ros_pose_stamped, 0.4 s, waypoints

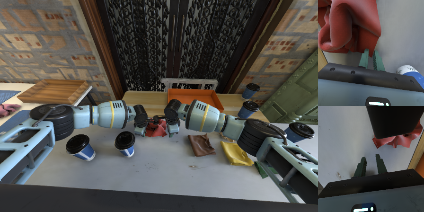R 500 -45 64, -1 0 -100, 98 21 -1, 28. L 516 122 13, 4 -1 -100, -98 20 -4, 15. Base. Head 3 45. Camera 160 4 630, 71 4 -71, 5 -100 0
right_pose: {position: {x: 0.4999, y: -0.0445, z: 0.0639}, orientation: {x: -0.628, y: -0.778, z: 0.003, w: 0.002}}
right_gripper: {position: 0.0279}
left_pose: {position: {x: 0.5162, y: 0.1217, z: 0.0128}, orientation: {x: -0.631, y: 0.776, z: -0.015, w: 0.010}}
left_gripper: {position: 0.0152}
base: {forward: 0.0000, left: 0.0000, turn_left: 0.000}
head: {pan: 0.054, tilt: 0.786}

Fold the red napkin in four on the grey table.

right_pose: {position: {x: 0.5005, y: -0.0445, z: 0.0641}, orientation: {x: -0.628, y: -0.778, z: 0.003, w: 0.002}}
left_pose: {position: {x: 0.5198, y: 0.1214, z: 0.0099}, orientation: {x: -0.630, y: 0.776, z: -0.013, w: 0.014}}
left_gripper: {position: 0.0083}
base: {forward: -0.0001, left: -0.0002, turn_left: 0.000}
